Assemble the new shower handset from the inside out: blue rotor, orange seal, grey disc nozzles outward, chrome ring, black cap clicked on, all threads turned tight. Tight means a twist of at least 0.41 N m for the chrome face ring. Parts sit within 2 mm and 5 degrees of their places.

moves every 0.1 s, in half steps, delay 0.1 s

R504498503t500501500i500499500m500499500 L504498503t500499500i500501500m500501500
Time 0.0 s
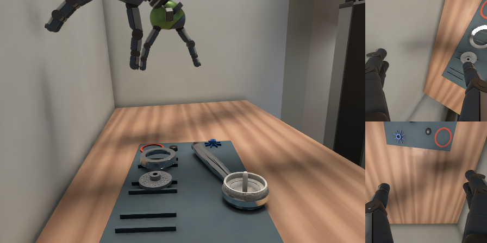C517 R490508426500600500402500480126t500425646i512574647m488574647e540427470 L461495369453588490586548518126t500575645i512426647m488426647e557432389

R501502502494496501500t500509500i500491500m500491500 L511500508496508497500t500491500i500509500m500509500
R499508503485488501500t500512500i500488500m500488500 L521504516490520494500t500488500i500512500m500512500
R496518502472476503500t500511499i500489499m500489499 L538510528480540487500t500489500i500511500m500511500
R496524502460464504500t500510499i500490499m500490499 L555518539473558482500t500489500i500511500m500511500
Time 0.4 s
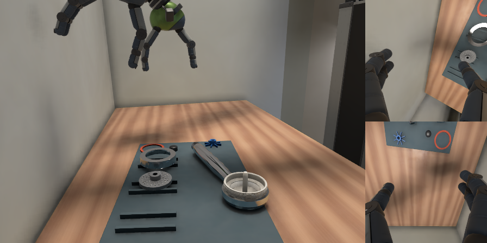C517 R489509425500600496403499476111t500435646i512563647m488563647e541427471 L462495370454588491588547511112t500565646i512436647m488436647e557433390

R495526503451454509500t500511500i500489500m500489500 L567522549469572478500t500489500i500511500m500511500
R497524504447448511500t500512500i500488500m500488500 L576524554468580476500t500489500i500511500m500511500
R498518505447446515500t500512500i500488500m500488500 L577524555470584475500t500489500i500511500m500511500
R501512506448444517500t500512500i500488500m500488500 L579526555470586475500t500489500i500511500m500511500
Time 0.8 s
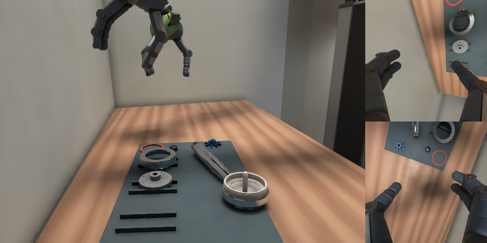C517 R488513425500595469412485454084t500449645i512550647m488550647e543433477 L473499377462592492588534468086t500552646i512449647m488449647e564439396

R504506509452442520500t500512500i500488500m500488500 L578526553472588476500t500489500i500511500m500511500
R506502513453438523500t500512500i500488500m500488500 L580528552474588475500t500489500i500511500m500511500
R510498515457436526500t500501500i500499500m500499500 L578528553477588476500t500489500i500512500m500512500
R511496517459434530500t500505500i500496500m500496500 L578530553479590477500t500488500i500512500m500512500
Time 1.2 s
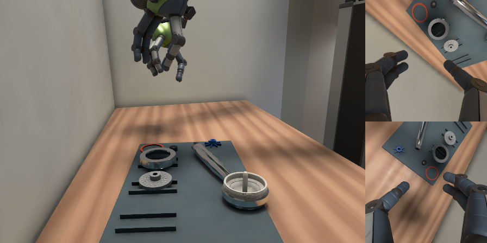C517 R488514425505583445434461436056t500463646i512536647m488536647e548438483 L485504386472596494564515425059t500538646i512463647m488463647e575446402

R514494520462434535500t500504500i500496500m500496500 L578530553482590478500t500488500i500512500m500512500
R517492521465432538500t500505500 L577532551483592479500t500487500i500513500m500513500
R518490522468430543500t500502500i500499500m500499500 L577534551485592479500t500493500i500506500m500506500
R520490521471426546500t500506499i500495499m500495499 L574538550487592479500t500494498i500504499m500504499
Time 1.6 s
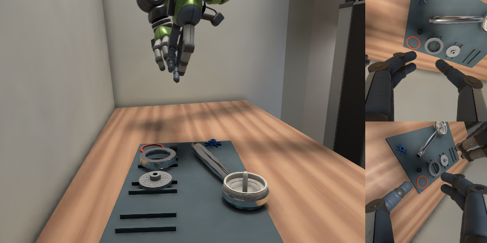C517 R490514428513573432465440428050t500466646i512533647m488533647e553444489 L496508394481598496526501403033t500525646i512475647m488475647e589452405

R520490521474424551500t500501500i500499500m500499500 L573542548492592479500t500495500i500505500m500505500
R519492520478424554500t500504499i500496499m500496499 L571546547495592480500t500496499i500503499m500503499
R520492517480424559500t500499500i500500501m500500501 L563550540497588481500t500494498i500505498m500505498
R518494513482424563500 L550550533499578485500t500499500i500501500m500501500
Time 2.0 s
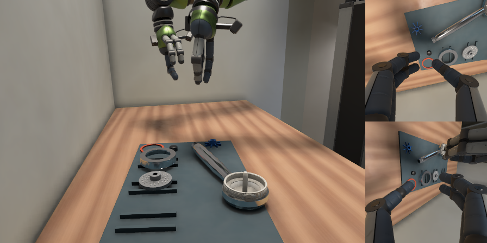C517 R493512431525566430520425437043t500470645i512530646m488530646e560448494 L510516403492600498467496406019t500518645i512482646m488482646e603455405

R517494512484424566500 L537546524501564488500t500496499i500503500m500503500
R516494510488426569500 L523538515501546493500t500502501i500501501m500501501
R513496507491432567500 L513526507500530496500t500498500i500502500m500502500
R512496505494442564500 Lt500502501i500500501m500500501
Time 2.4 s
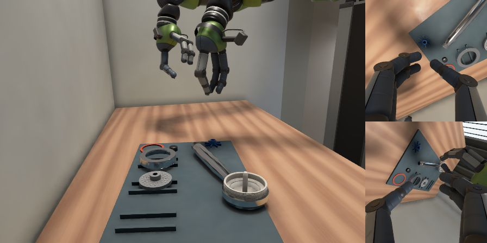C517 R496511433528571435569438462045t500469645i512531647m488531647e569452498 L516524407499600499436499423015t500516645i512484646m488484646e611456404

R509496504496454554500
R506496504496466540500 Li500499500m500499500
R504498503497478526500
R503498501
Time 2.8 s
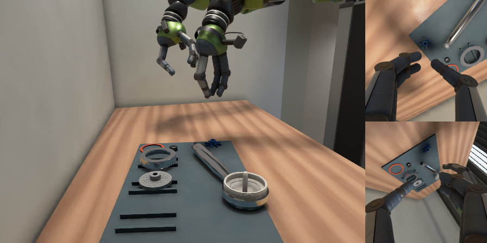C517 R497511434523577440591461485045t500469645i512531647m488531647e578454501 L516525407500600499433499426016t500517645i512484647m488484647e612456403

hold
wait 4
R503498501 L503498501
R505498502 L505498502
hold
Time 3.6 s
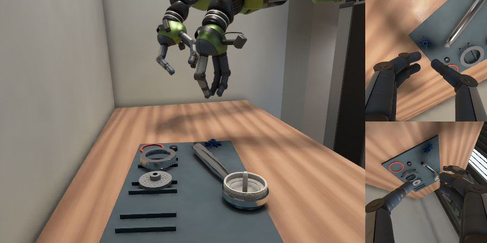C517 R497511434522577441592464488045t500469645i512531647m488531647e579455502 L516525407500600499433499426017t500517645i512483646m488483646e612456403

L503498501
hold
hold
L502500499
R502508499e497510499 L503508501e498510501
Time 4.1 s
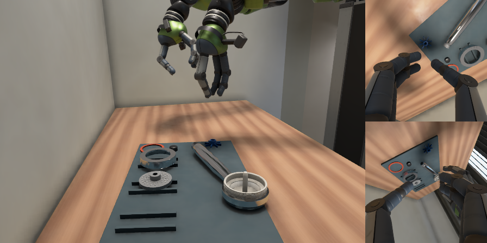C517 R497511434522577441592464488045t500469645i512531647m488531647e579455502 L516525407500600499433499426017t500517645i512483646m488483646e612456403

R502524499e497524499 L503524501e498524501
R502542499e497540499 L503542501e498540501
R501558502e497550499 L502558499e496550500
R501564502e497554499 L500564500e496554500
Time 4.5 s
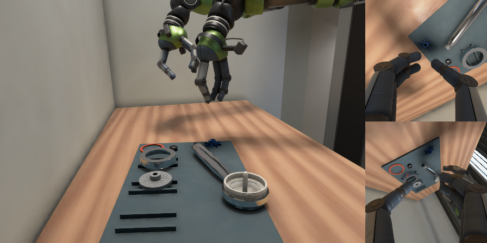C517 R497515434522577441592464488045t500469645i512531647m488531647e579458502 L516529407500600499433499426017t500517645i512483646m488483646e612459403

R501560502e499556498 L500560500e496556500
R502556499e500556500 L501556502e498556501
R502552499e500556500 L503554501e498556501
R503554501e500556500 L503554501e498556501
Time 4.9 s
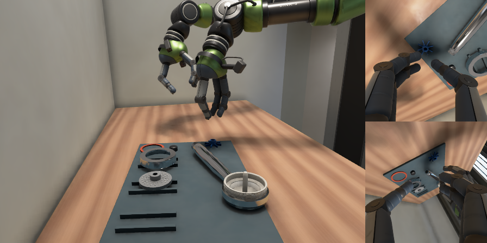C517 R497526434522577441592464488045t500469645i512531647m488531647e579467502 L516540407500600499433499426017t500517645i512483646m488483646e612468403

R503554501e500556500 L503554501e498556501
R503548501e500556500 L503548501e498556501
R500534500e500548500 L502534499e500548500
R500516500
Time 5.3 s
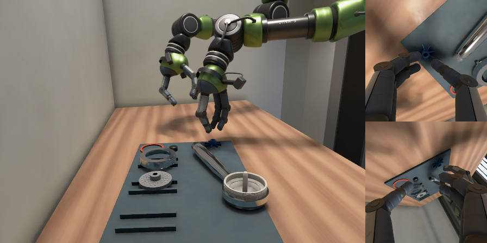C517 R497534434522577441592464488045t500469645i512531647m488531647e579476502 L516548407500600499433499426017t500517645i512483646m488483646e612478403

hold
L503500501
hold
hold
hold
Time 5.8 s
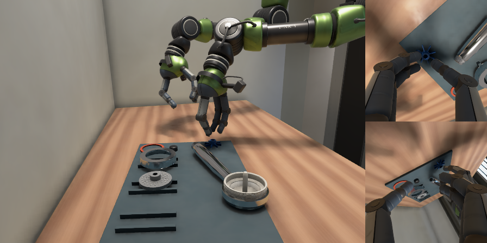C517 R497536434522577441592464488045t500469645i512531647m488531647e579480502 L516550407500600499433499426017t500517645i512483646m488483646e612481403

L500514500
L500528500502498499500
L502536499
L500534500
L500526500
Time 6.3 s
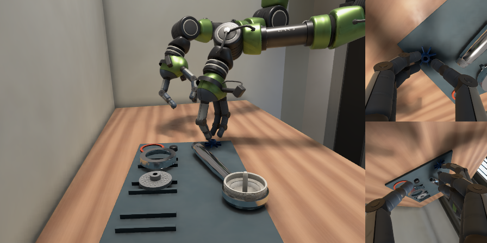C517 R497536434522577441592464488045t500469645i512531647m488531647e579480502 L516553407500600500434500425017t500517645i512483646m488483646e611481404

L500518500
hold
Li500500501
Lt500496500i500502501m500504500
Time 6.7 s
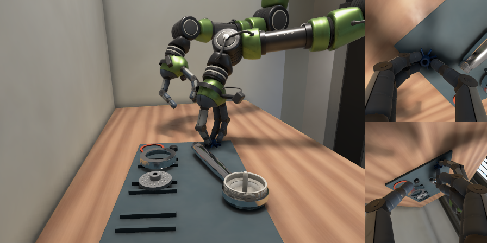C517 R497536434522577440592464488045t500469645i512531647m488531647e579480502 L516556407500600500434500425016t500517645i512484645m488483646e610481404

Li500503501m500505500
Lt500495500
Lt500495500i500503501m500505500
L504506500t500495500i500503501m500505500
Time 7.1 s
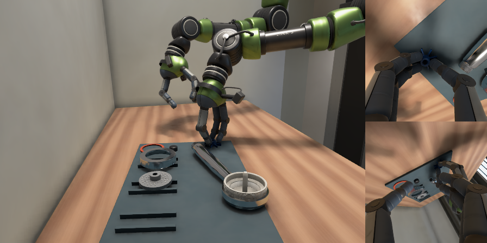C517 R497536434522577440592464488045t500469645i512531647m488531647e579480502 L516556407500600500434501425010t500514646i512486646m488487646e610481404

Lt500499500i500499500m500501500
Lt500496498i500502499m500503499
L503504501t500494497i500503498m500504498
Lt500493497i500504499m500505498
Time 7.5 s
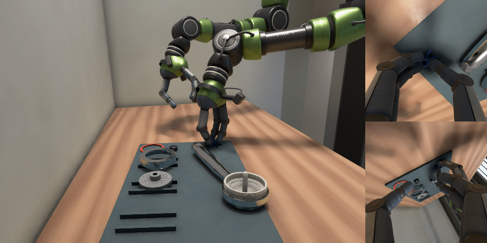C517 R497536434522577441592464488045t500469645i512531647m488531647e579480502 L516557407500600500434500425008t500512646i512487646m488488647e610481404

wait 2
L503488501
L504474498
L504452485500502500500
L505436466t500496499i500503499m500504499
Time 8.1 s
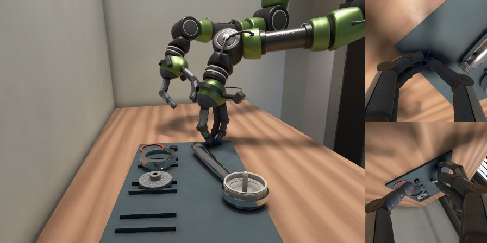C517 R497536434522577441592464488045t500469645i512531647m488531647e579480502 L516555407500600500434500425007t500512645i512487646m488488646e611481404

L510434435500504500500
L513442406500504500500
L516456380
L517470364498504501500
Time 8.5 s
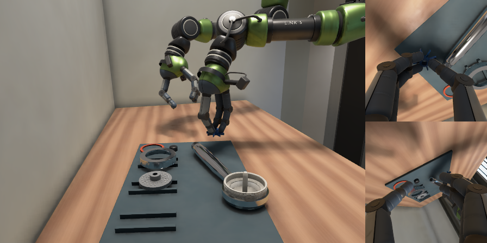C517 R497536434522577440592464488045t500469645i512531647m488531647e579480502 L517546398500600501432501426007t500512646i512487646m488488647e615482402

L518482357498506501500
L518490352498506501500
L518494352498506501500t500495498m500505498
L519496354i500504499
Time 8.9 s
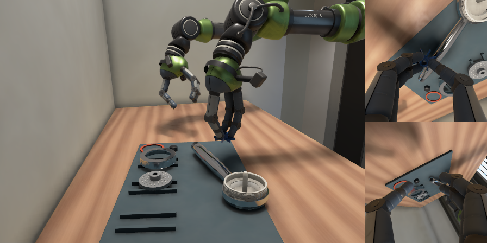C517 R497536434522577441592464488045t500469645i512531647m488531647e579480502 L519542376500600501430501428007t500512646i512487646m488488647e617482402

L516498367498504501500m500506498
L515498383
L512500409497504499500m500505499
L510498435t500496499i500503499m500504499
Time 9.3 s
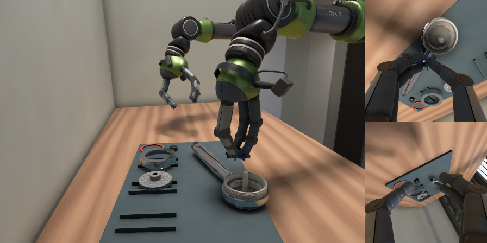C517 R497536434522577441592464488045t500469645i512531647m488531647e579480502 L522542353500600501429501430007t500512646i512487647m488488647e614481400

L506498463
Lt500496498
hold
hold
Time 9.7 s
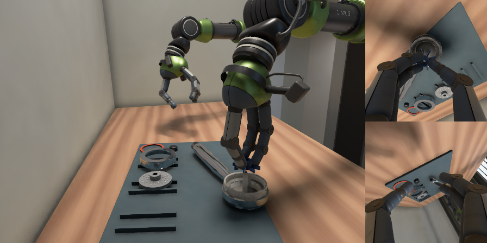C517 R497536434522577441592464488045t500469645i512531647m488531647e579480502 L523542344500600500428500431007t500512646i512487647m488488647e612481398

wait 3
L501498502
hold
hold
L499512503501500502500
L498526501
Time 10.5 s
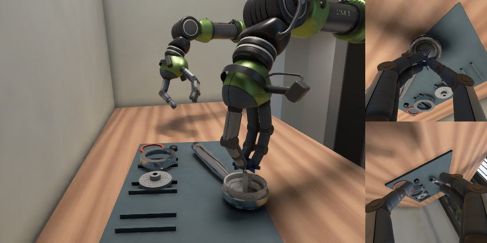C517 R497536434522577441592464488045t500469645i512531647m488531647e579480502 L523542344500600500428500431007t500512645i512487647m488488647e612481398

L498540501
L500544500
L501542502
L501536502
